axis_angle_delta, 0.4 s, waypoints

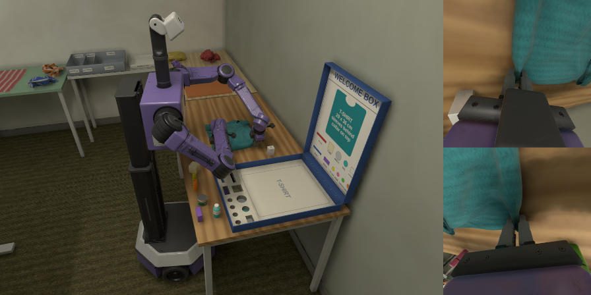R 289 122 19, -4 30 -95, 15 -94 -30, 13. L 524 161 19, -5 31 -95, -16 94 32, 13. Base. Camera 212 -1259 1056, 6 80 -59, 100 -8 0

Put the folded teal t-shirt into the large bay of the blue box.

right position: 0.0 0.2 -0.2; rotation: 0.98 0.20 0.00 2.6; gripper: 1.1
left position: 0.0 0.4 -0.2; rotation: 0.95 0.28 -0.12 1.2; gripper: 1.1
base: 0.0 0.0 0.0
